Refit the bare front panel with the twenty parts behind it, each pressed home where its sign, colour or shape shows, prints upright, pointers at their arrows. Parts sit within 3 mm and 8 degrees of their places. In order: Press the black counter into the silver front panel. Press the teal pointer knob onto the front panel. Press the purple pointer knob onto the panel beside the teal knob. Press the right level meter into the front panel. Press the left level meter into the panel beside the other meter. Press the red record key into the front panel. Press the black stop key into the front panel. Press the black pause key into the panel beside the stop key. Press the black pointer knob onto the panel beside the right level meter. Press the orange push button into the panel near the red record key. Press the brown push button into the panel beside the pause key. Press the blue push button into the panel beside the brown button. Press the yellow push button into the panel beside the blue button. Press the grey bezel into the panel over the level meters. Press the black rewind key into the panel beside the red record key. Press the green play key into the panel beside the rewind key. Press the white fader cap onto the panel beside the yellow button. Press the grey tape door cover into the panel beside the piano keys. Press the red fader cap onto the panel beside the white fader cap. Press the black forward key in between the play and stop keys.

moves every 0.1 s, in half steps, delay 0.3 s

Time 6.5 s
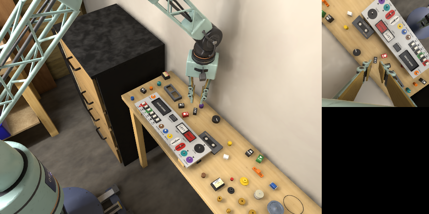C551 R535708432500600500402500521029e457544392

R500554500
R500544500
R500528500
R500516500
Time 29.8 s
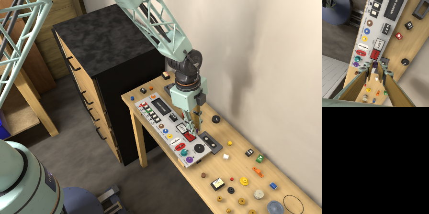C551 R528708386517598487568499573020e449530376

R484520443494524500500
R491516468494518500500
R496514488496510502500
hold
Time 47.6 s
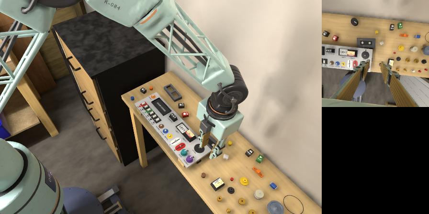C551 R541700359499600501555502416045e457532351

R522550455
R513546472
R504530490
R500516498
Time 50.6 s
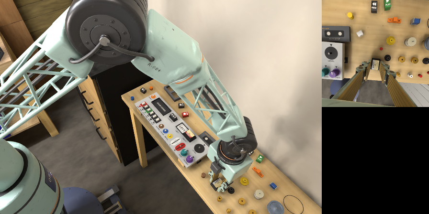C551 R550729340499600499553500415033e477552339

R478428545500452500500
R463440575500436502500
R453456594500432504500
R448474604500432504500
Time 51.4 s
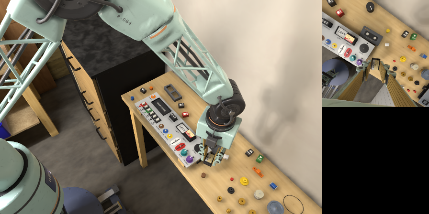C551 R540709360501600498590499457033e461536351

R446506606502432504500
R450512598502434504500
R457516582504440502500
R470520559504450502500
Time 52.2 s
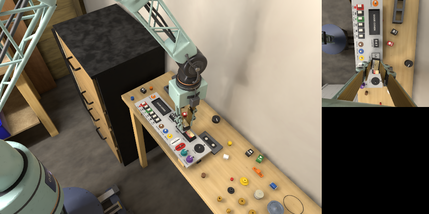C551 R519710400501600498588500548033e451532376

hold
hold
hold
R500512500
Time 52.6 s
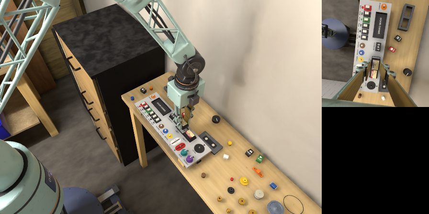C551 R518713402500600499581501558033e452533377

R500524500502500498500
R502526500
R500516500
R500510500
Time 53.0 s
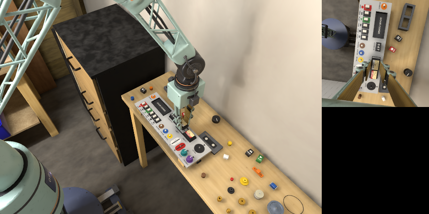C551 R517714402500600499581501558033e453534377

R500510500
R500508500
R500506500
R500506500
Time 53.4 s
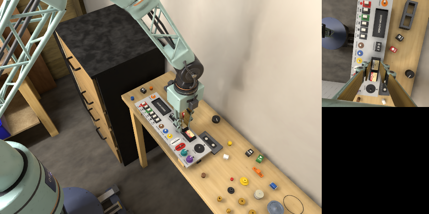C551 R518718402500600500581500558033e455536378

R500504500
R500502500
hold
hold
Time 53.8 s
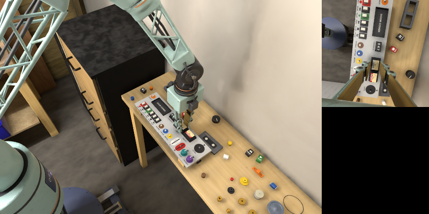C551 R518719402500600500581500558033e456537378

R500506500
R500510500
R500516500
R500520500
R500524500
R500528500
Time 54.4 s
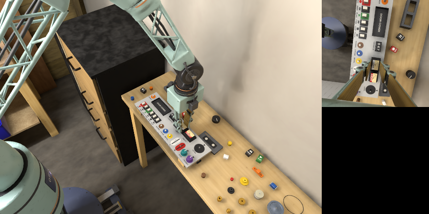C551 R518720402501600500582500558033e456537379

R500530500
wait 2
R500516500
R500504500502500502510
R500502500502500502508
hold
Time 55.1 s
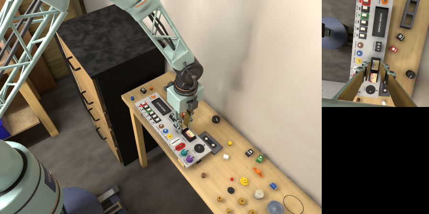C551 R518720402501600500581500558033e456537379

hold
R500494500
R500474500
R500452506500504500500
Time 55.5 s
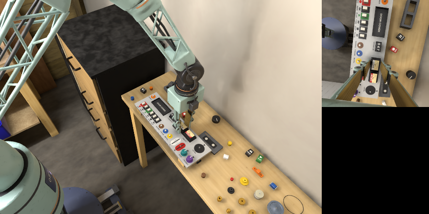C551 R518720402500600500581500558042e456538378

R508452542500520500500
R515470581500536500500
R518494599498542500500
R517504593500538500500
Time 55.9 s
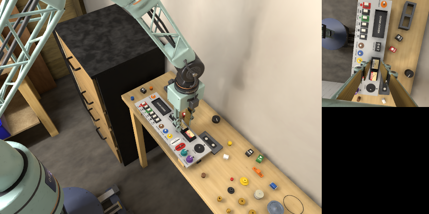C551 R518715402500600501582500557041e453534377

R515514577502530500500
R510518554502524500500
R505516530502516500500
R504510512502508498500
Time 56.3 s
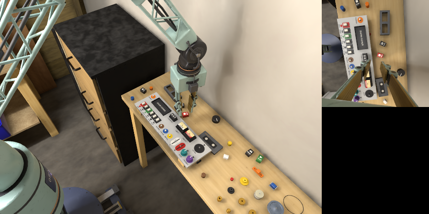C551 R521711421500600499595500533041e452537387

R502506502
R500504500
R500502500502500500500
hold
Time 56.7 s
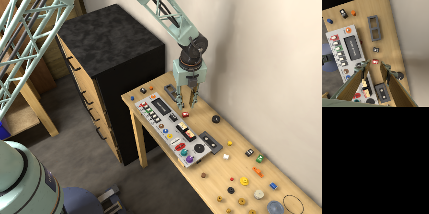C551 R523714428500600499598501520041e454541392

R500500500
R500502498
R500520498500498500500
R500542500
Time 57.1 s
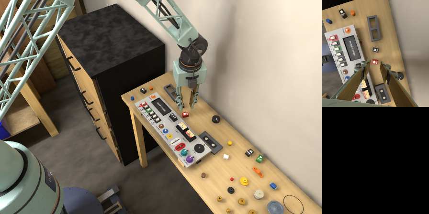C551 R523715428500600500598500520041e454541392

R500554500500498500500
R500550500
R500542500
R500532500
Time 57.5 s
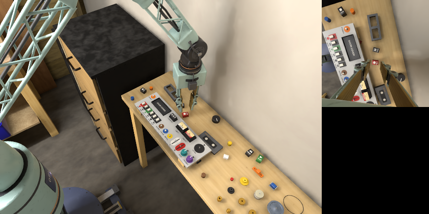C551 R523719428500600500598500521041e456544393

R498520500
R500514500
hold
hold
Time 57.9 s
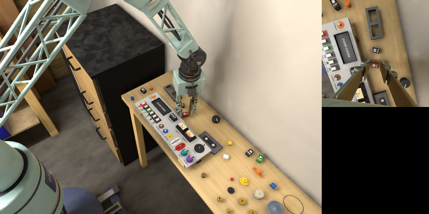C551 R523728428499600500598501522041e460549395

R500498500500498500479
hold
hold
hold
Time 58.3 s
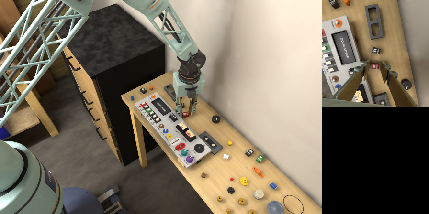C551 R523730428500600500598500522041e461550396

hold
hold
hold
hold
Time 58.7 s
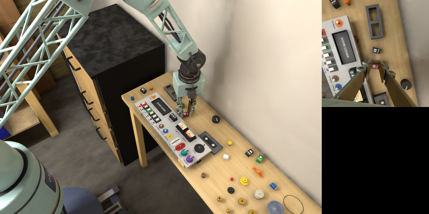C551 R523730428500600500597500522029e461550396

R500476500
R498450500500496500500
R490438502500470500500
R482450503500440500500
R472460505500422500500
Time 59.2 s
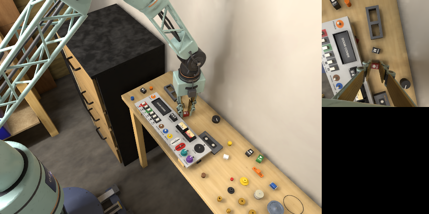C551 R523727428500600500597500523029e460549395

R466466507500416500500
R460474509498416502500
R456480510498416502500
R454482510498416502500
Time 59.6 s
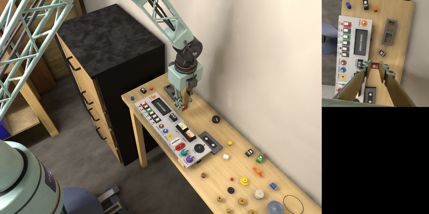C551 R518716429501600501577499563029e453541393

R452486508500416502500
R452488510500416502500
R450490508500416502500
R450492510500416502500
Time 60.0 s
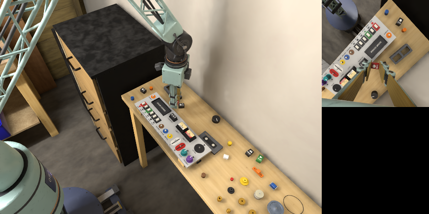C551 R509712431501600500525499597029e446535394

R450494510500416502500
R450496510498416502500
R452496510498416502500
R450498510500414502500
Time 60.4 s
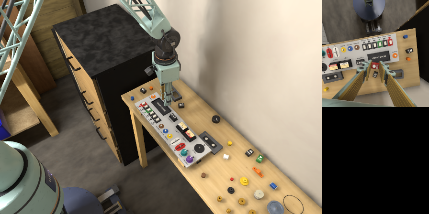C551 R498710433501600501463500593029e439530395

R452502510500414502500
R452504510500416502500
R454504510500418502500
R456506508500416502500
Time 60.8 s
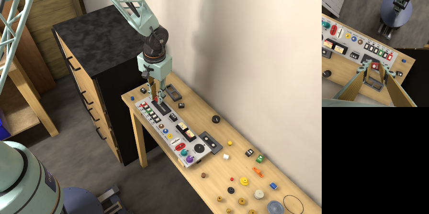C551 R487709435501600500415501553029e433527396

R458508508500416502500
R466512507500424502500
R474512505500432502500
R482512503500448502500
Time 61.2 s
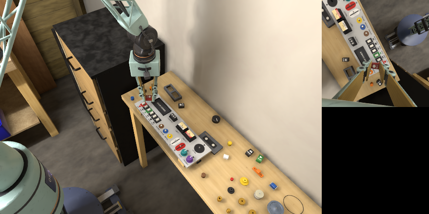C551 R477710437501600500400501493029e429525399

R490510502500462500500
R496508500502476500500
R500504500502488502500
hold
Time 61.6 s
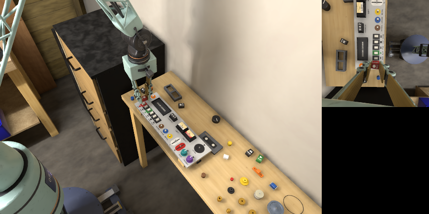C551 R472713438500600500414500450029e427525401

hold
hold
R500510500498498498500
R498520500
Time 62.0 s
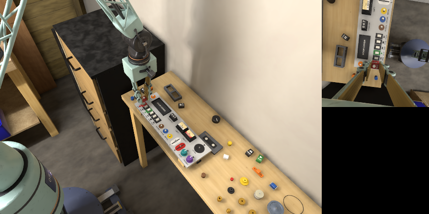C551 R472714438499600501418500442029e428526401

R498522502
R500516500
R500512500
R500510498
